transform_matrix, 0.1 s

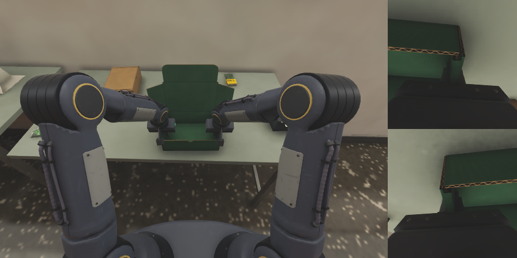R 543 -106 821, 34 0 -94, 0 100 0, 9. L 543 134 820, 32 0 -95, 0 100 0, 9. Base. Head 0 50. Camera 44 -1 1442, 64 0 -76, 0 -100 0
right matrix: -0.941 -0.002 0.340 0.543 -0.003 1.000 -0.001 -0.106 -0.340 -0.002 -0.941 0.821; gripper: 0.009
left matrix: -0.948 0.001 0.319 0.543 0.001 1.000 -0.001 0.134 -0.319 -0.001 -0.948 0.820; gripper: 0.009
base: 0.000 0.000 0.000
head: 0.001 0.872

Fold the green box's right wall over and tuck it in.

right matrix: -0.940 -0.002 0.342 0.543 -0.001 1.000 0.003 -0.106 -0.342 0.003 -0.940 0.815; gripper: 0.007
left matrix: -0.940 0.008 0.340 0.542 0.009 1.000 0.001 0.138 -0.340 0.004 -0.940 0.815; gripper: 0.007
